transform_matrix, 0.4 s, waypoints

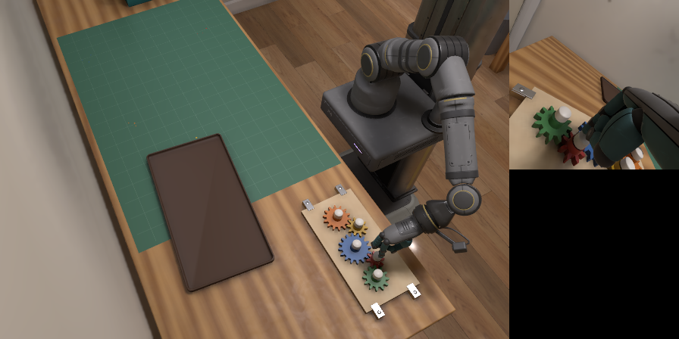R 354 440 65, 28 3 -96, 91 -31 26, 0, tips 18 37 68, 15 40 105, 5 36 63. Base. Camera 784 670 1010, -24 -50 -83, -89 45 -1
matrix: 0.290 0.914 0.285 0.354 0.950 -0.312 0.032 0.440 0.118 0.261 -0.958 0.065; gripper: 0.000; thumb: 0.018 0.037 0.068; index: 0.015 0.040 0.105; middle: 0.005 0.036 0.063
base: 0.000 0.000 0.000

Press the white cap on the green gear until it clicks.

matrix: 0.291 0.914 0.283 0.376 0.949 -0.312 0.033 0.473 0.118 0.259 -0.959 0.066; middle: 0.006 0.036 0.063
